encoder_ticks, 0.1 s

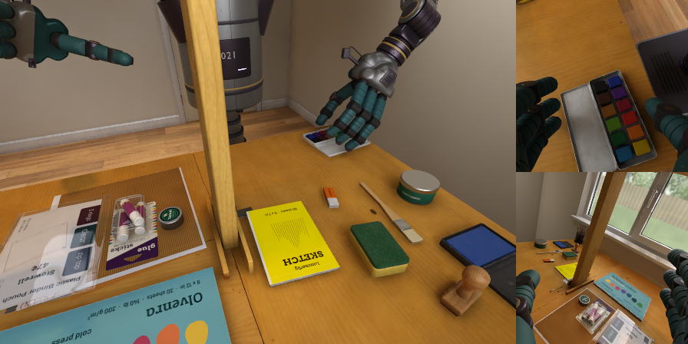R joints 70 39 3 122 78 77 -109, 529 -443 320, 85 53 -7, 52 -78 35, 202, tips 0 -119 232, 37 116 235, 0 116 235, -37 116 235. L joints 66 76 57 102 -60 51 0, 582 186 52, -5 -61 -79, -96 24 -13, 142, tips 0 87 233, 37 -83 235, 0 -83 235, -37 -85 235. Torso joints 185. Camera 1204 -286 413, -77 28 -58, 36 93 -2
2842,2494,2084,3434,2940,2922,813,202,0,-119,232,37,116,235,0,116,235,-37,116,235,2798,2915,2695,3210,1370,2625,2052,142,0,87,233,37,-83,235,0,-83,235,-37,-85,235,185

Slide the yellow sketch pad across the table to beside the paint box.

2842,2493,2084,3435,2940,2922,813,202,0,-119,232,37,116,235,0,116,235,-37,116,235,2785,2893,2710,3223,1383,2626,2079,143,0,87,232,37,-81,234,0,-81,234,-37,-83,234,185
